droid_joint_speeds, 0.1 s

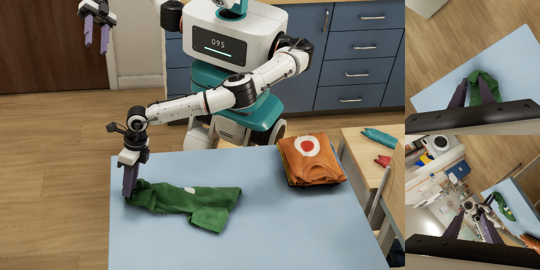R joints 96 132 -76 133 145 -47 -90, 346 -350 1161, 77 56 -31, -59 46 -66, 50. L joints 95 -6 -112 51 100 -66 161, 598 -51 873, 21 -5 -98, -95 -24 -20, 32. Torso joints 347. Base. Camera 1405 678 2037, -65 -38 -66, -51 86 2

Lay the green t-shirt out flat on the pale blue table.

[0.00, 0.00, 0.00, 0.00, 0.00, 0.00, 0.00, 0.61, -0.03, -0.09, 0.02, -0.14, 0.01, -0.03, -0.05, 0.75, 0.000, 0.000, 0.000, 0.00]
